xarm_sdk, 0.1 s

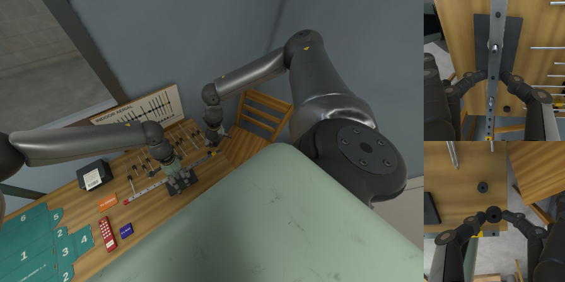R 419 -289 125, 0 -5 -100, 0 -100 5, 21, tips 0 -21 145, 23 90 138, 0 18 147, -23 90 139. L 398 -48 112, -5 -1 -100, 99 -9 -5, 18, tips 0 18 144, 23 -89 140, 0 -18 146, -23 -78 145. Base. Camera 112 -44 760, 43 -32 -84, -59 -81 0
right.set_servo_cartesian([418.5, -288.8, 125.3, 177.2, 0.1, -0.3])
right.set_gripper_position(144)
right.move_thumb(0.0, -20.9, 144.6)
right.move_index(23.0, 90.3, 138.4)
right.move_middle(0.0, 18.2, 147.0)
right.move_ring(-23.0, 90.2, 138.8)
left.set_servo_cartesian([397.5, -47.7, 111.8, -177.3, 1.1, 84.8])
left.set_gripper_position(123)
left.move_thumb(0.0, 18.3, 144.0)
left.move_index(23.0, -89.3, 139.9)
left.move_middle(0.0, -17.6, 145.6)
left.move_ring(-23.0, -77.8, 145.2)
base.move(0.0, 0.0, 0.0)

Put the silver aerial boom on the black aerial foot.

right.set_servo_cartesian([415.9, -274.7, 135.2, 177.2, 0.1, -0.3])
right.set_gripper_position(41)
right.move_thumb(0.0, -17.2, 143.6)
right.move_index(23.0, 90.4, 138.4)
right.move_middle(0.0, 12.7, 145.6)
right.move_ring(-23.0, 89.4, 138.6)
left.set_servo_cartesian([399.0, -46.7, 133.0, -177.2, 1.0, 85.3])
left.set_gripper_position(126)
left.move_thumb(0.0, 18.4, 143.9)
left.move_index(23.0, -93.3, 136.9)
left.move_middle(0.0, -17.3, 145.6)
left.move_ring(-23.0, -84.8, 142.2)
